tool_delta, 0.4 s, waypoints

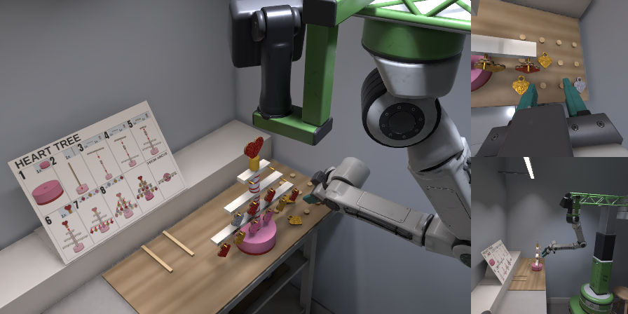R 198 846 993, -30 74 60, 56 -37 74, 49. Base. Camera 962, -3 58 81, 100 4 0

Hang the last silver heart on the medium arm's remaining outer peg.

R462578550518455519500 B500500500
